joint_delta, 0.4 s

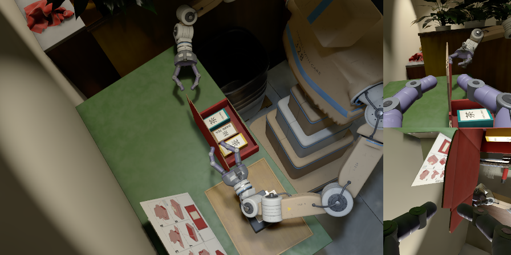R joints 35 46 -35 71 -48 40 -65, 490 -217 1048, 37 92 -11, -93 36 -8, 24, tips 0 -21 146, 0 20 147. L joints 59 35 -68 65 -26 55 136, 496 86 1122, 7 -100 3, -100 -7 -5, 23, tips 0 20 146, 0 -20 147. Torso joints 602. Base. Camera 580 522 2549, -2 -36 -93, -90 42 -14

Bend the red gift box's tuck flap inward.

R500500500500500500500501t500500500i500500500 L500500500501500500500489t500495500i500506500
